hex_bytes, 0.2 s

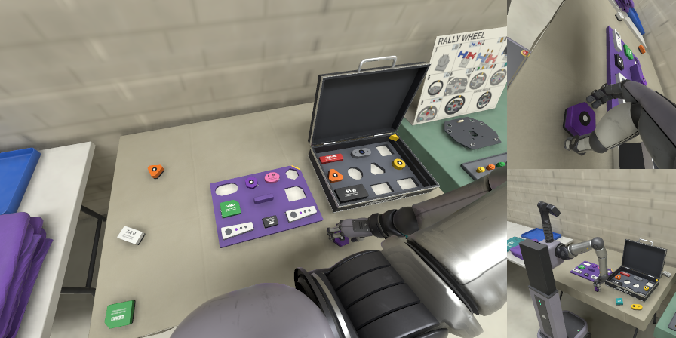R 283 639 149, 0 100 -1, -98 0 17, 57, tips 13 4 105, 20 74 106, 6 74 105, -8 34 55. Base. Head -14 57. Camera 663, 0 84 54, 100 0 0

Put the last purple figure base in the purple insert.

800800800800800800499800800800800800800800800800800800800800800800800800
